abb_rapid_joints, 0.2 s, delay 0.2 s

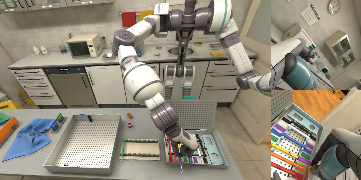R joints 98 22 -115 64 -54 46 112, 806 -40 85, 13 -14 -98, -2 99 -14, 0, tips 21 45 153, 24 69 155, 9 56 78. L joints 34 28 0 101 86 -43 43, 760 230 409, 23 -97 1, -97 -23 -12, 119, tips 21 14 152, 30 -130 154, 6 -130 154. Torso joints 561. Base. Camera 1140 -125 703, -77 -22 -60, -22 97 -8
T_ROB_R: MoveAbsJ [97.5,22.1,-114.8,64.5,-54.2,45.8,112.2], vmax, fine, tool0;
T_ROB_R: g_MoveTo 0.0;
T_ROB_R: Set_thumb [21.1,45.1,152.7];
T_ROB_R: Set_index [24.5,68.8,154.9];
T_ROB_R: Set_middle [9.0,55.6,78.4];
T_ROB_L: MoveAbsJ [33.5,28.5,0.4,101.1,85.5,-43.5,43.0], vmax, fine, tool0;
T_ROB_L: g_MoveTo 119.0;
T_ROB_L: Set_thumb [21.4,13.5,151.9];
T_ROB_L: Set_index [29.9,-129.6,153.6];
T_ROB_L: Set_middle [5.8,-130.1,154.5];
Set_torso [560.8];
Set_base [0.0,0.0,0.0];

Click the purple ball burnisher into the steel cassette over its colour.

T_ROB_R: MoveAbsJ [100.3,21.5,-119.8,76.8,-57.0,36.1,122.8], vmax, fine, tool0;
T_ROB_R: Set_thumb [23.7,58.2,148.7];
T_ROB_R: Set_index [26.6,55.6,149.9];
T_ROB_R: Set_middle [9.0,55.6,78.2];
T_ROB_L: MoveAbsJ [33.5,28.5,0.3,101.1,85.5,-43.5,43.1], vmax, fine, tool0;
Set_base [-0.2,0.0,0.0];
